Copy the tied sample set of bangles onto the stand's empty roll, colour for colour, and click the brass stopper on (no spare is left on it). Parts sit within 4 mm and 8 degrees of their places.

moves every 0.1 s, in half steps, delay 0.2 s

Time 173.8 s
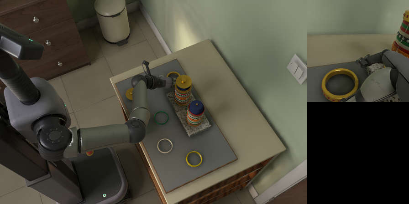C562 R510818446524575562596493471081t513490603i520585606m505589605r492534555e473762355

hold
hold
R501506508
R504516517
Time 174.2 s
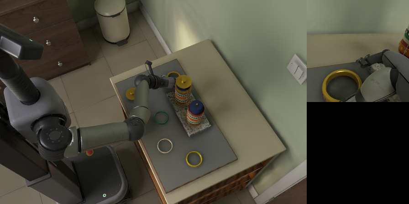C562 R512819447524575562596493471081t513490603i520585606m505589605r492534555e472763356

R506522523
R508524523502500498500
R504516517
hold
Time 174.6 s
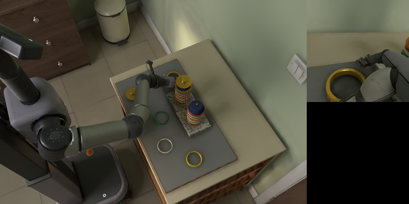C562 R513822450524575562596493471081t513490603i520585606m505589605r492534555e471764359

hold
R498500500
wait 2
R498498500t500508501i500498500m500492500
Rt500511501i500498500m500489500
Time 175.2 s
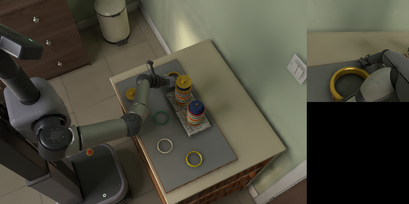C562 R513824451524574563596493471081t513490603i520585606m505589605r492534555e469766362

Rt500507501
Rt500504500i501502499
Rt500499500i501503498m500501500
Ri501505498m500500499
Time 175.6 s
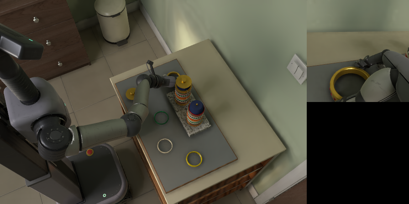C562 R513824451524574563596493471069t513498605i519579607m505580605r492534555e469766362

Rt500505501m500498500
Rt500510501i500503499m500495500r500500498
hold
R498496500m500494500r500500497
R498484500t500506500
R498464498m500493500r500500498e511488487
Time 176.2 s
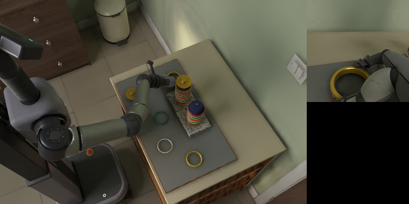C562 R513824451524574563596493471067t513500605i520579607m505581605r492534554e469766362

R496432496r500500498e523472478
R493400493500502500500e529458473
R489374491500506500500t499507501i500503500m500493500r500500498e531444473
R487362489498510500500e527440477
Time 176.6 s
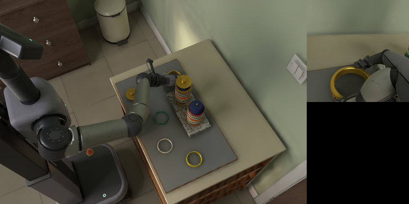C562 R513819451524574563596493471066t513501605i520579607m505581605r492534551e471764360

R490364483498512500500r500500498
R492372477500512500500
R498384468500512500500
R505398458500512500500r500501499
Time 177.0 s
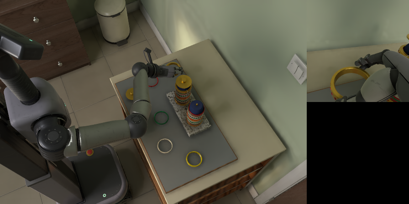C562 R512797449527574561594493467068t513501605i520581607m505580605r492534549e476754356

R514410447500512500500
R523422434500512500500
R531434421500512500500e513474433
R536446409498512500500r500501499e510482425
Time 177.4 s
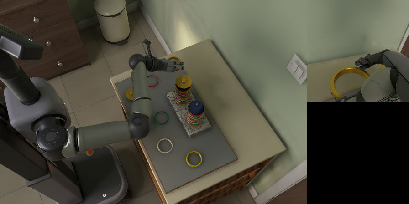C562 R513779442531574560592493461068t513501605i520582606m505580605r492535548e479745350

R543462402498514500500
R545476398500514500500
R548494393500514500500
R551508389500512500500
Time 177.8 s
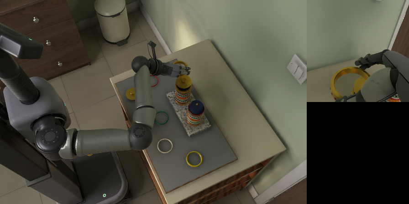C562 R519770428535574557589493454068t513501605i520582606m505580605r492536547e481741339

R551524385498512500500e488512408
R551538387498512500500
R543544398500510500500
R535542417500506500500
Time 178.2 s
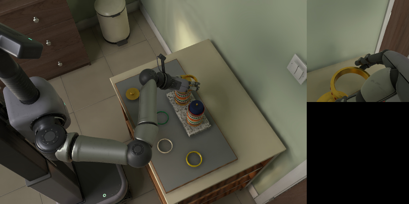C562 R528770409540574554585493448068t513501605i520582606m505580605r492536547e480740323

R522532444
R511518469
hold
hold
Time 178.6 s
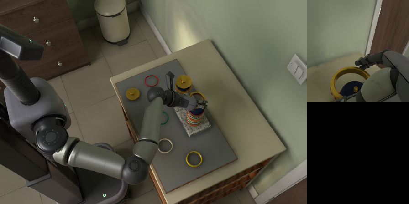C562 R535778394542574552582493444068t513501605i520582606m505580605r492536547e477743312

R498498502
hold
R498500502
R498508504
R496518504
R496528504
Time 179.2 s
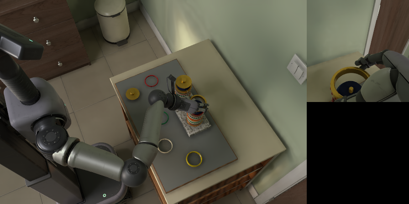C562 R535778392542575552582493444068t513501605i520582606m505580605r492536547e477743311

R496534504
R498540502
R498542502
R498530502
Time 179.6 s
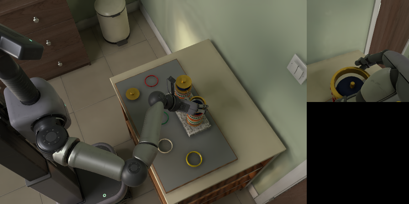C562 R535783392542575552582493444068t513501605i520582606m505580605r492536547e477744311

hold
hold
hold
hold
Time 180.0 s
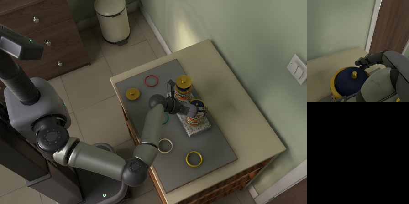C562 R535788393542575552582493444068t513501605i520582606m505580605r492536547e477746312

Rt500503500m500496500
Rt501500500m500499500
Rt500498500i500502500m500502500
Rt500498500i500503499m500503500
Rt500497500m500504500
Rt500496500i500501500m500504500r500500501
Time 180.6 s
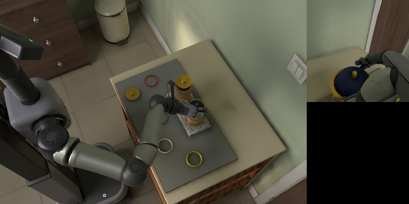C562 R535788392542575552582493444071t513499605i520583606m505582605r492536547e477746312

Rt500496500r500499504
Rt500497500i500504499m500502500
R492496495t500498499r500499505e497508494
R482488482r500499505
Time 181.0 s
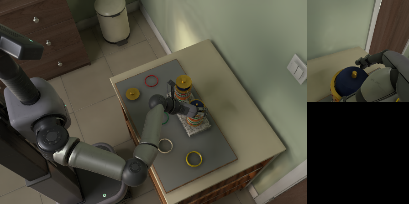C562 R535788392542575552582493444078t513494605i520584606m505586605r492535549e477746312

R473482469i500501500
R468476462i500501500
R471480469r500500501
R480486482
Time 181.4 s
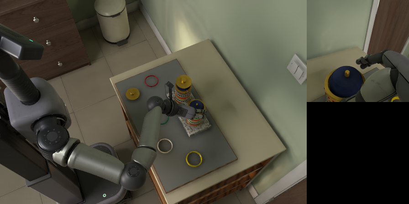C562 R533787389542575552582493444081t513493604i520585606m505586605r492534554e476747309

R491494493
hold
hold
R478500498
